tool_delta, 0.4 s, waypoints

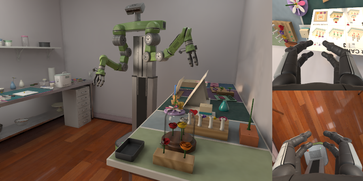R -362 322 1677, -20 93 -31, -71 8 70, 31, tips 18 -24 146, 18 23 147, -18 23 147, -18 -23 147. L 441 102 1374, 22 93 -28, 46 16 87, 24, tips 18 20 146, 18 -20 147, -18 -20 146, -18 20 147. Base. Camera 437, 0 22 98, 100 -1 0

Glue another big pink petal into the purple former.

R500499500500500500501t500500500i500501500m500501500r500499500 L500499501500500500501t500500500i500500500m500499500r500501500 B399536516
